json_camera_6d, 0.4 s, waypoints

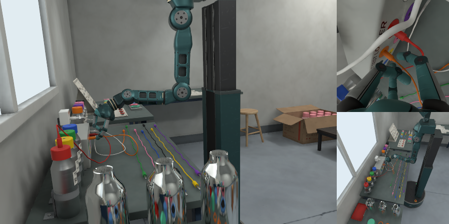R -342 114 1289, -34 93 -15, 91 37 18, 29, tips 0 30 106, 17 10 152, -17 10 152. Base. Camera 447, -5 -98 -20
{"arm": {"position": [-0.342, 0.114, 1.289], "rotation": [-0.222, 0.080, 0.972, 0.914, 0.365, 0.179], "gripper": 0.029, "thumb": [0.000, 0.030, 0.106], "index": [0.017, 0.010, 0.152], "middle": [-0.017, 0.010, 0.152]}, "base": [0.000, 0.000, 0.000]}

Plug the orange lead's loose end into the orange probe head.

{"arm": {"position": [-0.336, 0.093, 1.293], "rotation": [-0.218, 0.078, 0.973, 0.915, 0.363, 0.176], "gripper": 0.027, "thumb": [0.000, 0.029, 0.105], "index": [0.016, 0.009, 0.153], "middle": [-0.016, 0.009, 0.153]}, "base": [0.000, 0.000, 0.001]}
